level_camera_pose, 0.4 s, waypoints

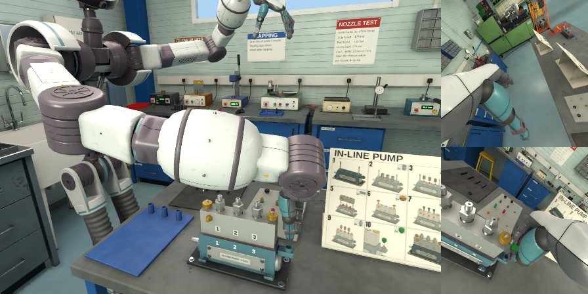R 165 405 558, 0 100 0, 37 0 93, 11, tips 21 40 153, 33 72 154, 9 72 154. L 218 -92 1190, -1 100 0, -99 -1 10, 119, tips 21 14 152, 30 -130 154, 6 -130 154. Base. Camera 540, -1 32 95, 100 3 0
R541601390500600500537500593011t500500500i500500500m500500500 L555477548499600500401499510119t500500500i500500500m500500500 B500500500

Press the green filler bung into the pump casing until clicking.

R540604386500600500537500593000t500516495i498492497m500492496
